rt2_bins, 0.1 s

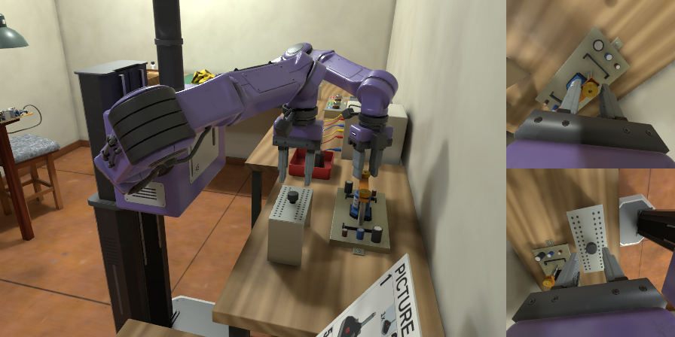R 387 -130 986, 0 -1 -100, -100 -1 1, 42. L 536 74 929, 0 0 -100, 83 55 0, 36. Base. Camera 492 -858 1329, -24 88 -41, 96 27 1

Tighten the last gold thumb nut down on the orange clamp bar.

0 128 128 128 128 128 128 140 128 128 128 128 128 130 255 128 128 128
